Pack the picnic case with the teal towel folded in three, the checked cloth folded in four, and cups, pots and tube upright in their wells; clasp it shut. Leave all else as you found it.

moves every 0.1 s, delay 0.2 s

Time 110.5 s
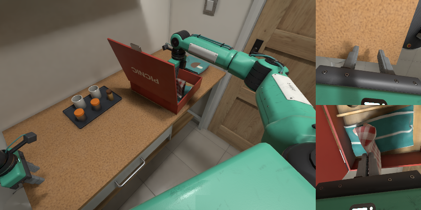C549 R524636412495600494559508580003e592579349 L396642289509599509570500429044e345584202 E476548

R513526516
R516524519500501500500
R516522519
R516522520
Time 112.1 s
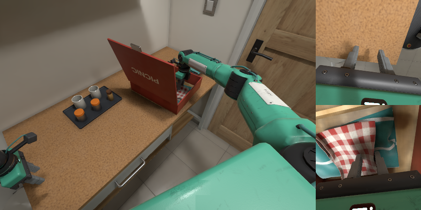C549 R537665431495600494560508580029e578590351 L396642289509599509570500429044e345584202 E476548

R502456487e521482501
R504460478e529485495
R505466471e531488493
R505475471
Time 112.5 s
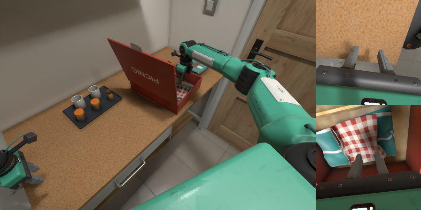C549 R538650427495600494560507580029e585584350 L396642289509599509570500429044e345584202 E476548

R503482477
R502490486
hold
hold
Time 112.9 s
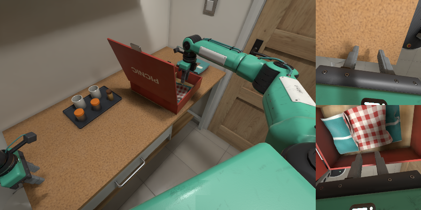C549 R539640417495600495560507580029e598580347 L396642289509599509570500429044e345584203 E476548

hold
R504499487500501500503
R508499474500502500508
R513500463500503499500
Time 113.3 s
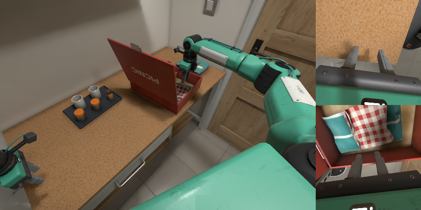C549 R539640416495600494560508580030e599580346 L396642289509599508570500429044e345584202 E476548

R516500457500504499505
R517500452501505500500
R517500449501505500506
R513501447500505499500e531491476
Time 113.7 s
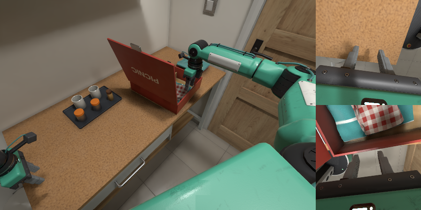C549 R545640401496600495564506577042e611580339 L396642289509599509570500429044e345584203 E476548

R507501447500506499505e525490479
R497500447500506500500e517494484
R488500447500506500506e510496490
R478499450500505499500
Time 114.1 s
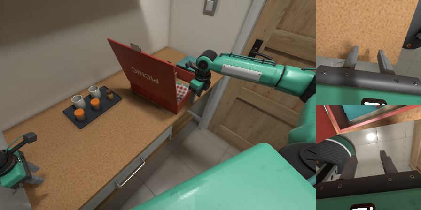C549 R549641379497600497570504571053e625576328 L395642289509599509570500429044e345584203 E476548

R472499453500505499505
R468499456500505500500
R465499458500505500506
R461499462500505499500
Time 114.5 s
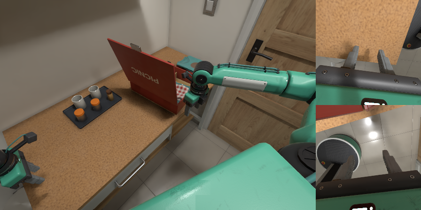C549 R540641359498600498575503566064e628576326 L395642289509599509570500429044e345584203 E476548

R457499468500506499505
R452498476500506500500
R450497483500505500505e452516529
R451497488500505499500
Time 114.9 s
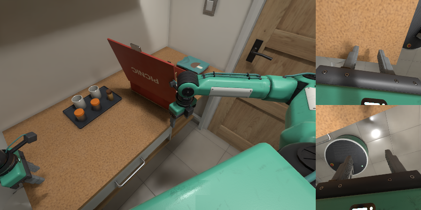C549 R523641344499600499581501559075e618582334 L395642289509599509570500429044e345584203 E476548

R456497490501504499500
R464497492501503500500
R474497494500502500500
R487498497
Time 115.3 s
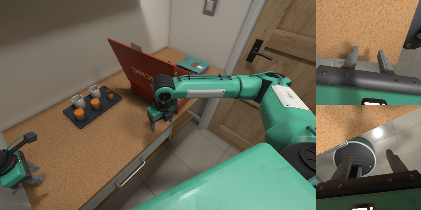C549 R504640339500600500584500554080e598589344 L396642289509599508570500429044e346584203 E476548

R496499498500501501503
hold
hold
hold
